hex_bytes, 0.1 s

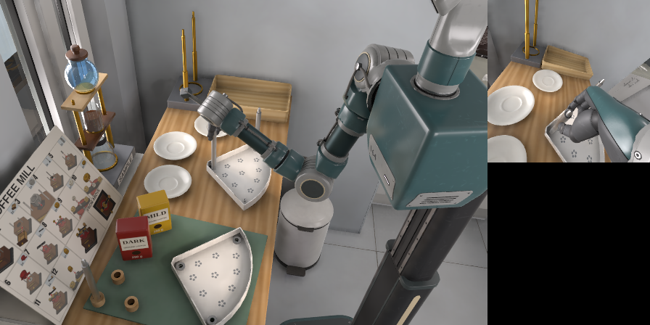R -46 829 1001, -22 97 11, 48 0 88, 10, tips 18 28 125, 16 62 126, 7 45 63, -10 43 56, -22 42 51. Base. Camera 993, 4 69 73, 100 -5 0

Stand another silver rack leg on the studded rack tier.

80480D7F98A37FF597DD87F27FB8008008008008007F38448007E482880C7F1834800800800
